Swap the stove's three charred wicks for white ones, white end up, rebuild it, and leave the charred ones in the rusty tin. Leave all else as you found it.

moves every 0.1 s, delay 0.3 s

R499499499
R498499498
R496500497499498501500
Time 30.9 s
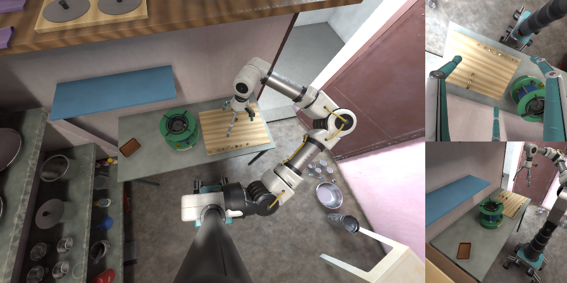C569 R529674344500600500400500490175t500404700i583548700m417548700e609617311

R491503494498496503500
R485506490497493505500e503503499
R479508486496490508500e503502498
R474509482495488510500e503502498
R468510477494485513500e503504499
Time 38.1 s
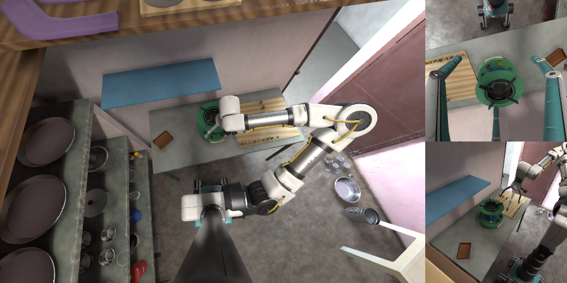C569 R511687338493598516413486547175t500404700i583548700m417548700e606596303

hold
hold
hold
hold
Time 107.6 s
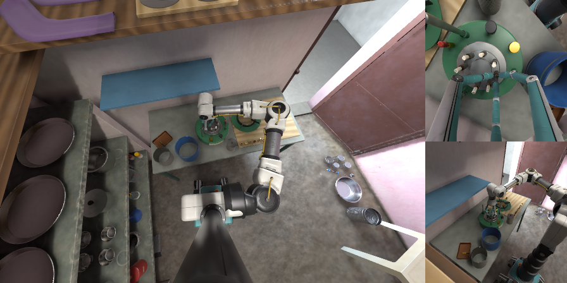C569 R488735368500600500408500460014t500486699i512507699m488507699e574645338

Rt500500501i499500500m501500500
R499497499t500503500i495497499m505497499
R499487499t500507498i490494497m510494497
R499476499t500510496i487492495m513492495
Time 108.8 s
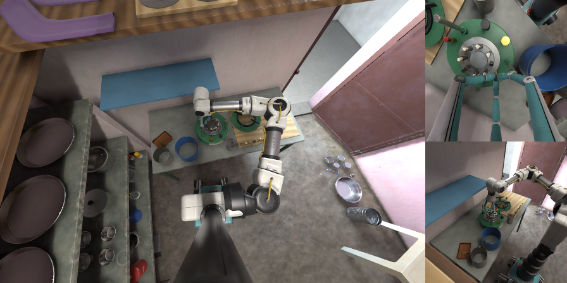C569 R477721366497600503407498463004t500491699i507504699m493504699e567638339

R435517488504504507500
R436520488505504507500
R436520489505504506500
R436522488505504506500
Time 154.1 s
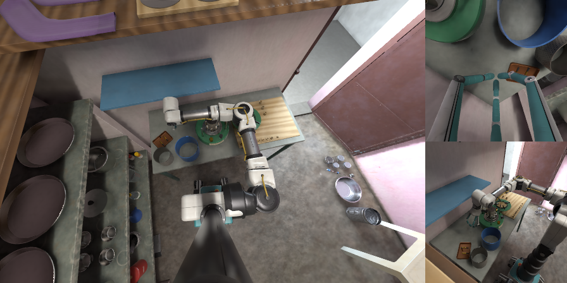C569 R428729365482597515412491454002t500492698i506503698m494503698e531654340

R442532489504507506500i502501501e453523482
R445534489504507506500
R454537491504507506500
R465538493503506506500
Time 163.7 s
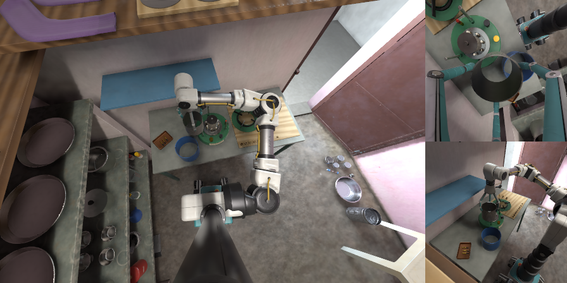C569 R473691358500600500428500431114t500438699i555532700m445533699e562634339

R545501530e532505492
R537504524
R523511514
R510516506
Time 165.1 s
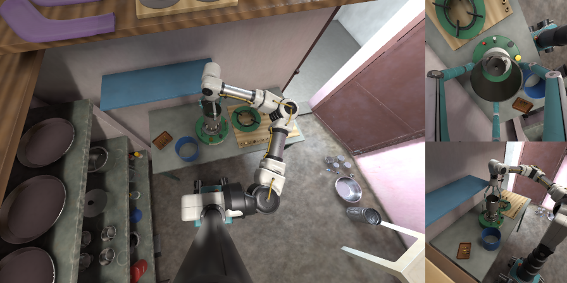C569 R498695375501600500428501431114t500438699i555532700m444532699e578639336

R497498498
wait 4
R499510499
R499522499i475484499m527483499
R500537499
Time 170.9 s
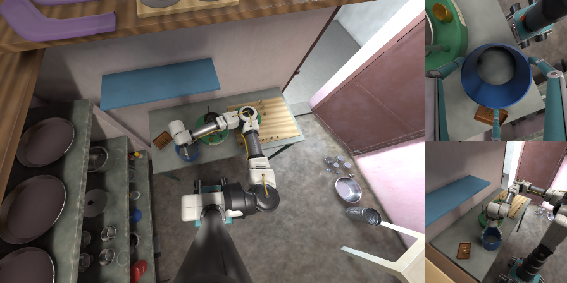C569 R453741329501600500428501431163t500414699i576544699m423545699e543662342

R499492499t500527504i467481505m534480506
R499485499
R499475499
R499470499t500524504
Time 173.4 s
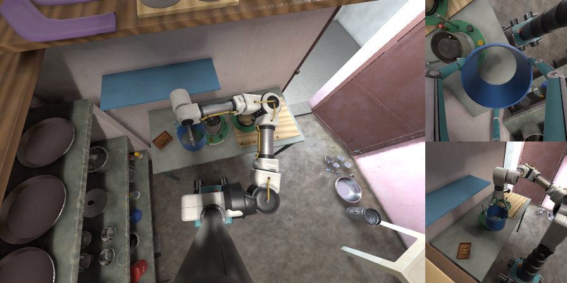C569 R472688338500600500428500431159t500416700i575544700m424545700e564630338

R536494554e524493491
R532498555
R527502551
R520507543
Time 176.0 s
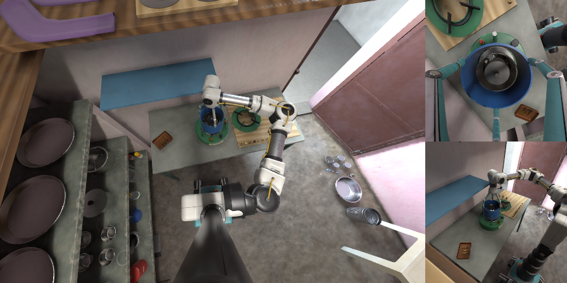C569 R498716375501600500428500431159t500416700i574544700m424545700e580647336

R499512499e503506499
Re501503500
R499503499
R499499499t499523503m535480505
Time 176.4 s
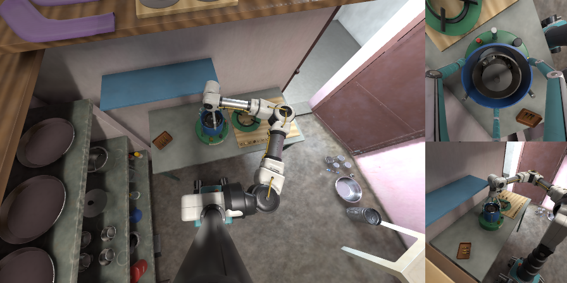C569 R498723376501600500428501431159t500416700i575544700m424545700e580650336

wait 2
Rt500512503i484491504m517490504
R499498499t500499500i499500500m500499500
Ri501500500m499500500
R499496499t500499500i501501500m499500500
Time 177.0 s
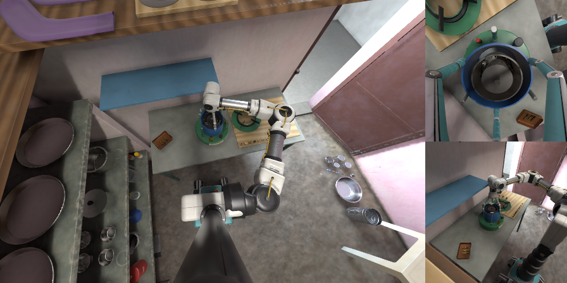C569 R498723375501600500427500431163t500414699i576545700m423546699e580650336

R499486498t500498500i501501500m499501500
R500475499t500497500i502501500m498501500
R506469501500502500500t500490500i505502500m495503500
R516470504500504500500i505502500m495502500
R532480510500507500500e522489490
R546490515500508500500t500504500i497498500m504497501
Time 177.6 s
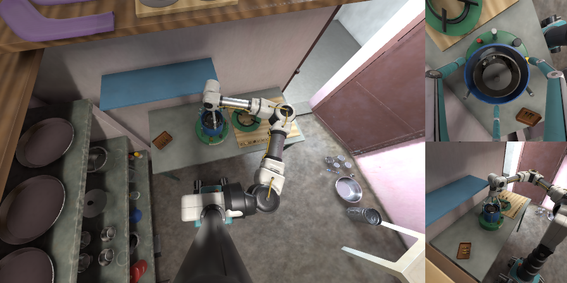C569 R498717376501600500427501431171t500410699i580547700m420548699e581647336

R556502518500509500500t500511500i492494500m509494501
R560510519500510500500t500512500i490494500m511493500
R560515520500510500500t500512500i490494500m509494500
R559518520500510499500t500512500i490494500m509494500
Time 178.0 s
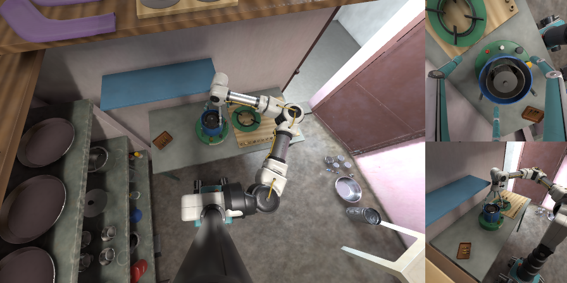C569 R512713381500600500421500438168t500410700i578546700m421546700e590645332

R558522519500510499500t500512500i490494500m510494500e527511483
R557525518501510499500t500512500i490494500m510494500e524509484
R556527519501510500500t500512500i490494500m510495500
R555529518501510500500t500512500i490494500m510494500
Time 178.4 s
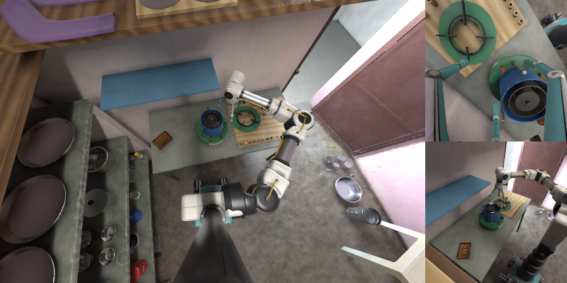C569 R533720389500600500414500449137t500426700i565537700m434538700e601649326

R554533517500510500500t500512500i490494500m510494500
R551536516500510499500t500511500i490494500m510494500
R545540514500510499500t500505500i496498500m504498500
R537542512501509499500t500503500i496498500m504498500
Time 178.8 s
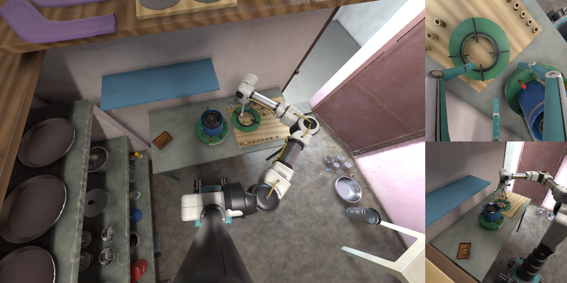C569 R551729395500600500409500458111t500440700i554531700m446531700e606653323

R524539507501507500500t500503500i497498500m503498500
R512532503t500510499i487493499m513493499e499512501
R503519500t500501500i499499500m501500500
Rt500497500m499501500
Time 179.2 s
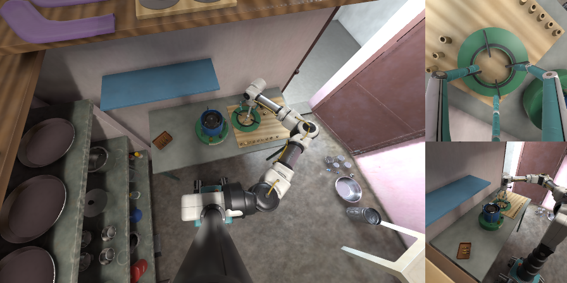C569 R567746401500600500405500470093t500448700i546526700m453527700e609661320

hold
hold
hold
R497501499
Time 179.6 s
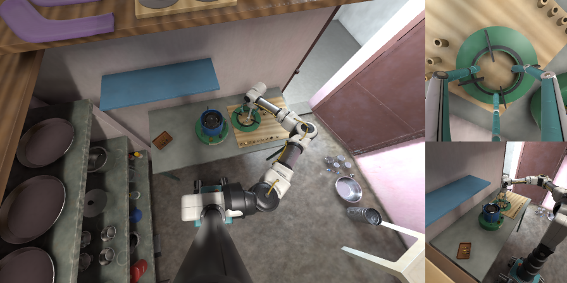C569 R568750401500600500404500471089t500449699i544525700m456526700e609661319

R496503499
R496510498
R498515499
R499520498
R499520499
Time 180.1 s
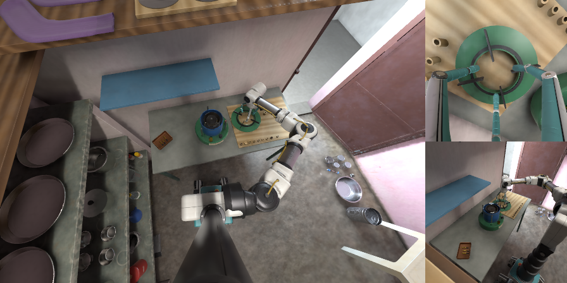C569 R567751401500600500404500471090t500449699i545525700m456526699e608662320

R499518499
R499515499t500497500i502502500m497501500
R499509499t500492500i507504500m493504500
R499504499t500487500i512507500m488507500
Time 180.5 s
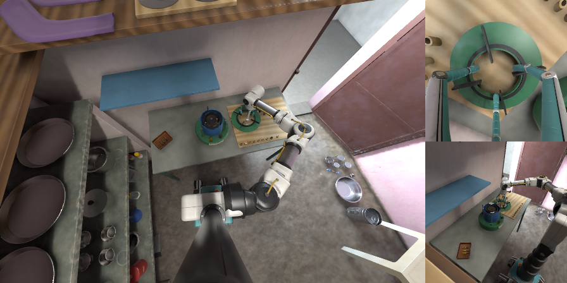C569 R567758401500600500404500471090t500449699i545525700m456526699e607665320

R499501499t500484500i514508500m484509500
Rt500486500i514508500m481511500
Rt500484500i516510499m478513499
R499501499t500482499i519512498m476515498
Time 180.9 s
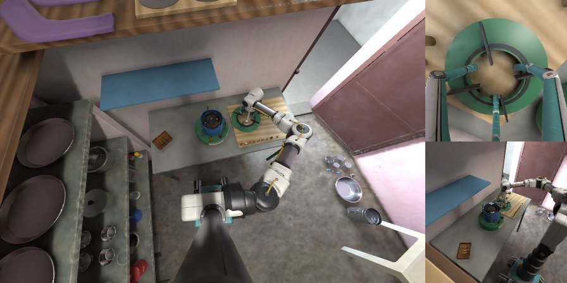C569 R567762401500600500404500471099t500442700i549528700m454527700e607667321

Rt500479498i521513497m473516496
R499500499t500477498i524514497m470518496
R499494499t500474497i526516496m468520494
R499485499t500472496i528518495m465521493
R500474499500501499500t500470495i530519494m463523492
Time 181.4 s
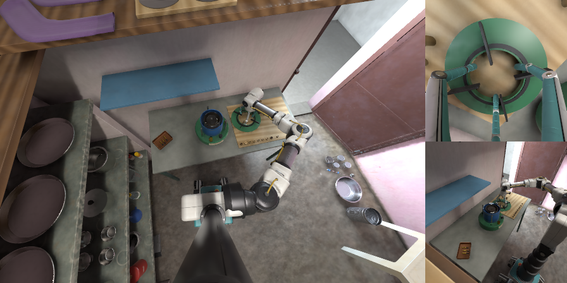C569 R567761402500600500404500471100t500441701i549528701m453526701e607667321

R499465499t500469494i533521493m461525491
R498465499t500468494i536522493m459527490e503485499
R498472498i538524492m457529489
R499482499i541525491m455531488
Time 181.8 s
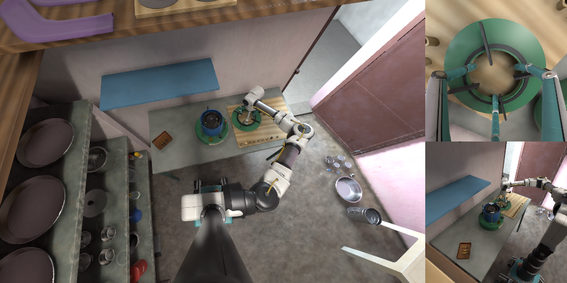C569 R567755401500600500404500472101t500440701i548527701m451526701e608664319

Ri543527490m453532487
Ri545528488m453532486
Ri547529487m453532486
Ri548529486m453532486
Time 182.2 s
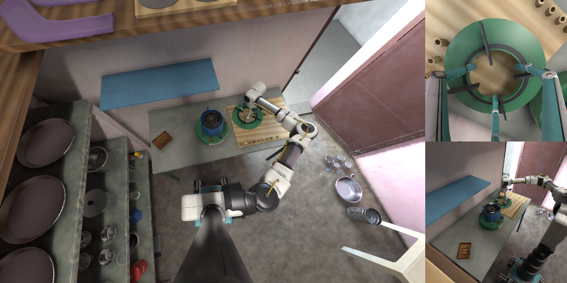C569 R567749401500600500404500472101t500441701i549528701m451526701e609661319

hold
hold
Ri548528487
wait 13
Ri548527487
hold
hold
hold
hold
hold
hold
hold
R499484498
R499471498
R498454499
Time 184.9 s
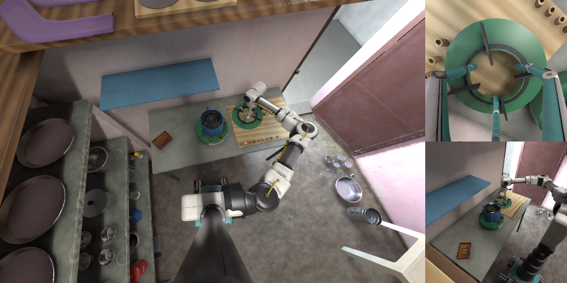C569 R567749401500600500404500472101t500442700i549529701m452528701e609661319

R497445496
R491438491e503476498
R484439483e505475495
R474445474
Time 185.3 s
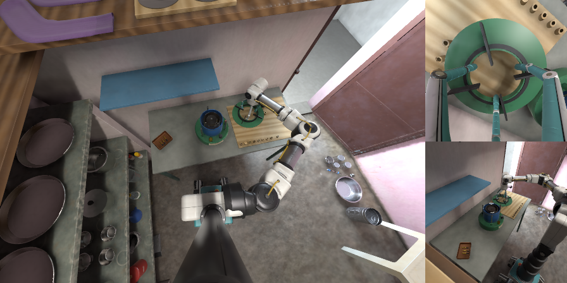C569 R567736401500600500404500472101t500442700i549529701m452528701e610656319

R466452468
R457461466
R452467466
R446473467
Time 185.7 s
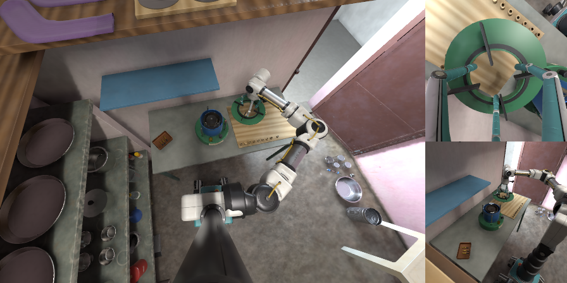C569 R559718393500600501404500472101t500442700i549529701m452528701e612649317

R443477469e484488512
R441481473e480488515
R439484477e475489518
R436488481e469491521
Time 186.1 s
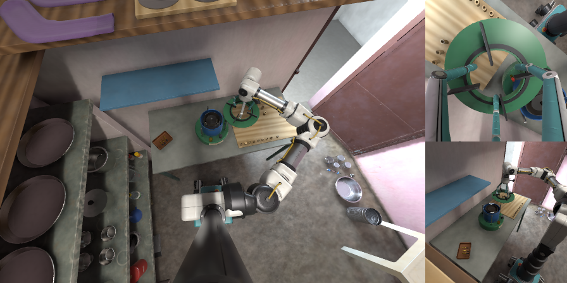C569 R542708382500600501404501472101t500442700i549529701m452528701e608645319

R435492485m452530487e462492524
R434496491e459496524
R436499496e456496523
R443504500
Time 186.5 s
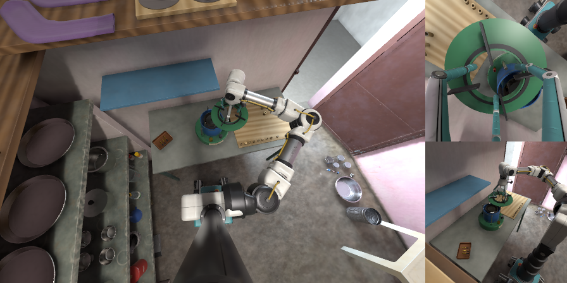C569 R520704375501600500404501472101t500442700i549529701m452528701e597640327

R454508503
R471514503
R486517501
R496512499
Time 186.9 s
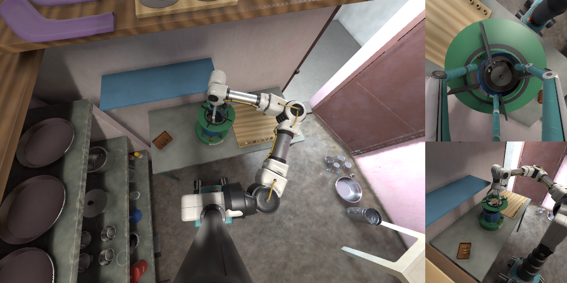C569 R502705374501600500404501472101t500442700i549529701m452528701e586639333

hold
R499499498i548527487
hold
hold
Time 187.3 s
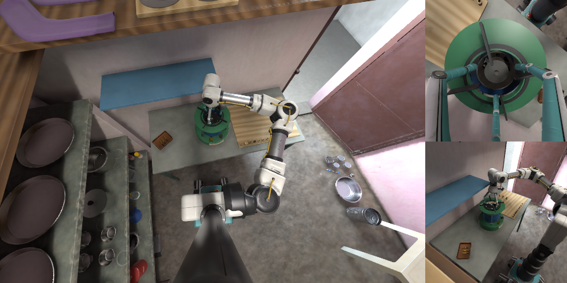C569 R497711375500600500404500472101t500442700i549529701m452528701e580642336

R499497499
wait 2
R498498498
R497499498
R497504498
R498509499m451530487
R499511499
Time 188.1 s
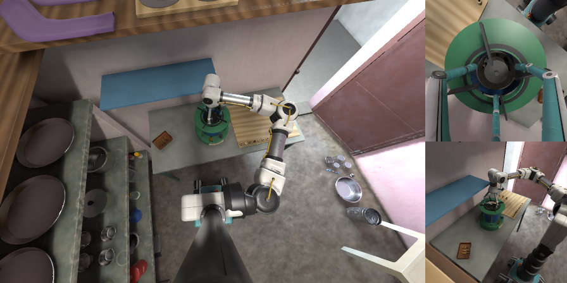C569 R497711375500600500404500472101t500442700i549528701m452528701e580643336

R499511499
R499509498
R499509498
hold
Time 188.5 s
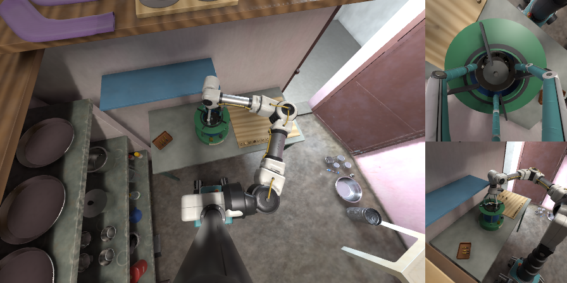C569 R497714375500600500404500472101t500442700i549528701m452528701e580644336

R500501499
hold
hold
hold
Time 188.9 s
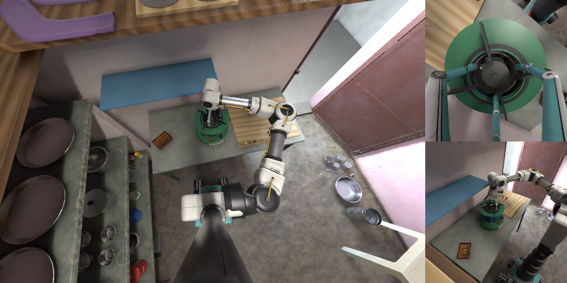C569 R496717375499600500404499472101t500442700i549529701m452528701e580646336

hold
hold
hold
hold
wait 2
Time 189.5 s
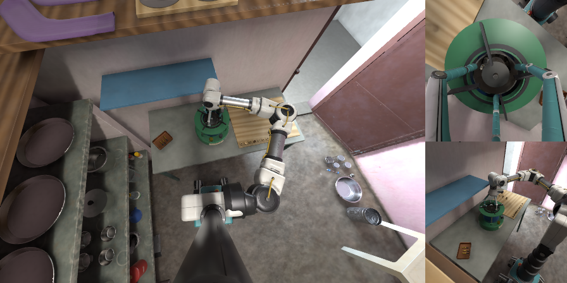C569 R497718375499600500404499472101t500442700i549529701m452528701e580647336

hold
hold
Rm451529487
hold
hold
Ri549527487
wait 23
R499499499t500497499i508504498m492505498
Rt500501499i500500499m500500499
Rt500502499i498499499m502499499
R498496499t500504500i496498500m503497500
R499486499t500505500i496497500
R499474498t500509499i490494499m510494499
R501466496t500525496i469482494m531482494e501481497
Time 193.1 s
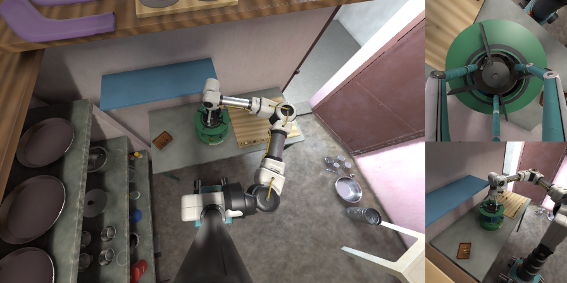C569 R497718375500600500404500472097t500444700i548528700m453527700e580646336

R503466491t500499500i501500500m499501500
R511470480t500492501
R520475467t500497502i508505503m491505503
R529480454t500502500i501501500m499501500
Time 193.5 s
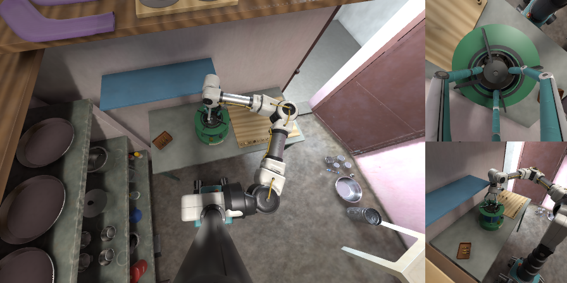C569 R497709375500600500404500472054t500463697i528516697m473515697e580643336

R534483447t500497500i503502500m497502500
R536486444t500487500i511507500m489506500e546494473
R536488443t500484500i515508500m485508500e546494470
R535490444t500483500i515509500m485509500e542494469
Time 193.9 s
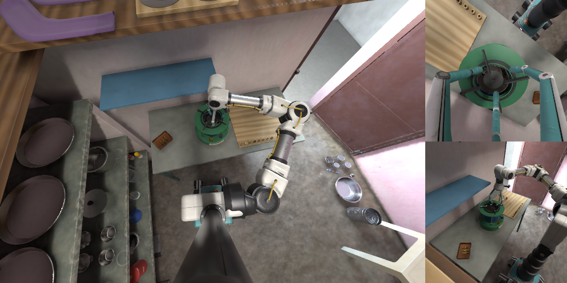C569 R507700361500600501404500472079t500454699i540523699m461523700e592637330

R533492447t500486500i512507500m488507500
R526494456t500492500
R519495467
R510497480
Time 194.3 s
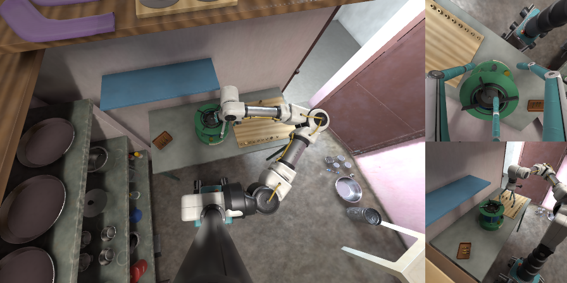C569 R518697344500600501404500472116t500435700i556532700m444532700e604636322

R504498491
hold
hold
hold
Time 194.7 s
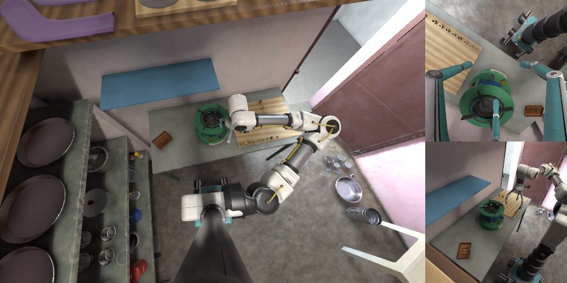C569 R525696333500600501404500472126t500430700i560535700m440535700e613635315

hold
hold
hold
hold
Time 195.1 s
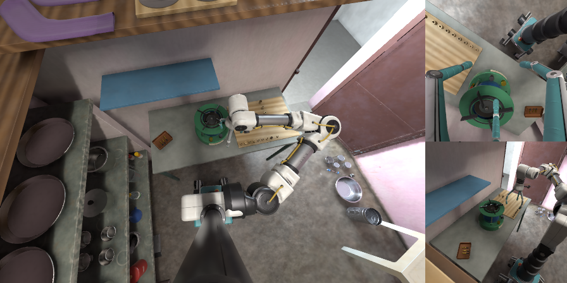C569 R525696333500600500404500472126t500430700i560535700m440535700e613635315

hold
hold
hold
hold
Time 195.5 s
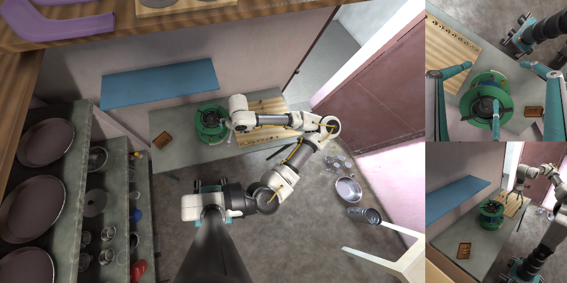C569 R525696333500600500404500472126t500430700i560535700m440535700e613635315

hold
hold
hold
hold
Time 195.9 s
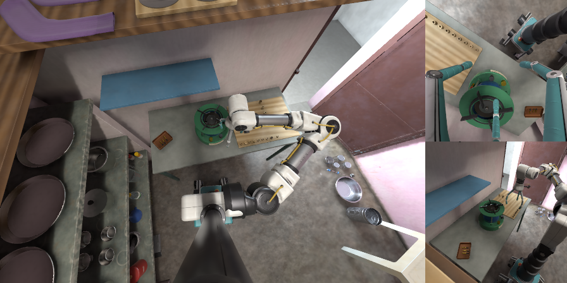C569 R525696333500600500404500472126t500430700i560535700m440535700e613635315

done
